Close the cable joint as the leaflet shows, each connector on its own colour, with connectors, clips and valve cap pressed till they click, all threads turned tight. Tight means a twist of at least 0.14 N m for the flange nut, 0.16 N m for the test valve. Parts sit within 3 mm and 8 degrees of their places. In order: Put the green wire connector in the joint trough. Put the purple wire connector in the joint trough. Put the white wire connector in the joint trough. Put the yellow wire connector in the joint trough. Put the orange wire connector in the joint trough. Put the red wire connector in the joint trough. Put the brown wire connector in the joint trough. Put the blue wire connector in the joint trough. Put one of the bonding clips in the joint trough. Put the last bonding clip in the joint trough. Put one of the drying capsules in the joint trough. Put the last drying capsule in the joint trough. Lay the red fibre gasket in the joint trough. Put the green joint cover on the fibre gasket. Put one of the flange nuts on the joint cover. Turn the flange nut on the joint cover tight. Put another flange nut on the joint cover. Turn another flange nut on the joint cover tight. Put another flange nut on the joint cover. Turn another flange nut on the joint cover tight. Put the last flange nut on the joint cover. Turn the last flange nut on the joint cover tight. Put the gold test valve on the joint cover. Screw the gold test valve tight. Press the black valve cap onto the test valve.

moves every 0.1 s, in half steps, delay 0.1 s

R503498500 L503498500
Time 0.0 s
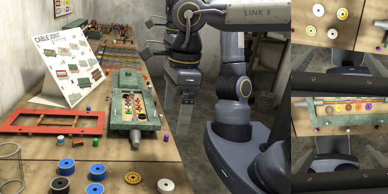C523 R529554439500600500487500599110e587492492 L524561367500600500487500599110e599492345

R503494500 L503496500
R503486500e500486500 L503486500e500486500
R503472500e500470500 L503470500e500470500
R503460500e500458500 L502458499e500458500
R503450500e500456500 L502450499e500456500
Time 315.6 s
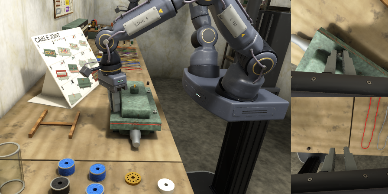C523 R490554587500600500478500598018e559459575 L486586425514599501451506587012e543485427

L502500499517616501500
L502500499515614503500
L502500499515614503500e505516466
L503500500517614501500
L503500500517614501500
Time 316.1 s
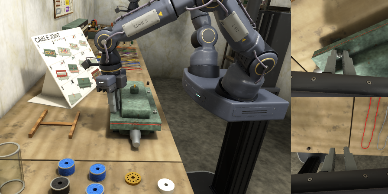C523 R490554588500600500478500598018e559459575 L486586425514599500552492585013e545488418

L503498500517612501500
L503498500517612501500
L503498500517614501500
L503498500516612500500
L503500500516614500500
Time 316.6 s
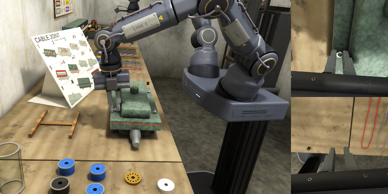C523 R490553587500600500478500598018e559459575 L485586425513599501599487498013e546492411

L503500500517614501500
L503500500517614501500
L503500500517614501500
L503500500517614501500
L503500500517614501500e500526476
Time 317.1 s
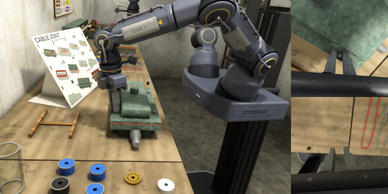C523 R490553587500600500478500598018e559459575 L485586425514599501548494412012e547496406

L503500500516608500505
L500500500511568501500
L500500500504526502500
hold
L500498500
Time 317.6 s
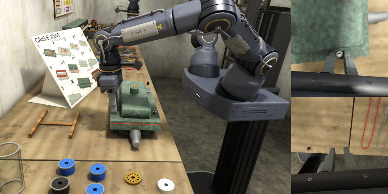C523 R490554587500600500478500598018e559459575 L485587425514599501487503401017e547501402

hold
hold
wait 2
L500490500497478500500
L499480498494450500500
L499482498489420499500
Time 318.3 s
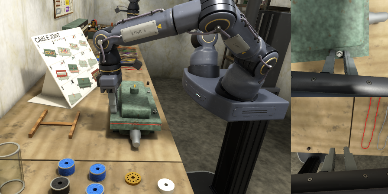C523 R490553587500600500478500598018e559459575 L485586425514599501494502400017e547500402

L502490499486398499500
L503496500483386499500
L503496500483386499500
L503498500483386499500e497488518
L503498500484384500500
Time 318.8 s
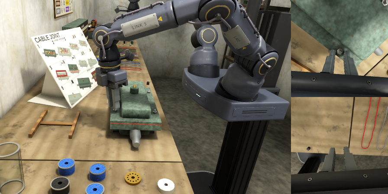C523 R490553587500600500478500598018e559459575 L485584425514599501573490433017e547494407

L503500500484386500500
L502498499483384499500
L503498500485384497500
L503498500486386499500
L502498499483384499500
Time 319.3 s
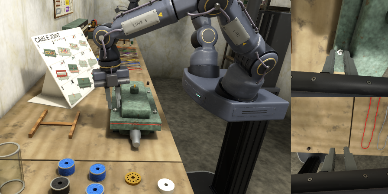C523 R490553587500600500478500598018e559459575 L485584425514599501594486531017e546490413

L502498499483386499500
L503498500483384499500
L503500500483384499500
L503500500483382499500
L502498499484384500500
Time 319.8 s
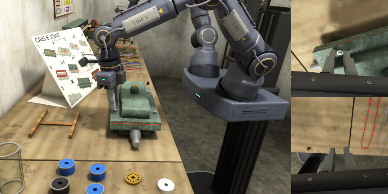C523 R490553587500600500478500598018e559459575 L485584425514599501519496598017e545487420

L502498499484386500500
L503498500483386499500
L503500500485384497500
L503498500484386500500e494496524
L502498499484386500500
